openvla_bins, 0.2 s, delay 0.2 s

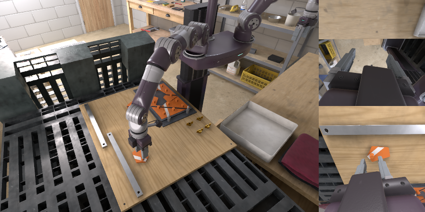R -77 200 833, 1 76 65, -65 -49 59, 37. L 878 -434 1202, 2 76 65, -87 34 -37, 94. Base. Camera 1672, -1 -76 -65

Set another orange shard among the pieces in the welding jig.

128 137 135 128 128 128 80 128 128 128 128 128 128 255 128 128 128
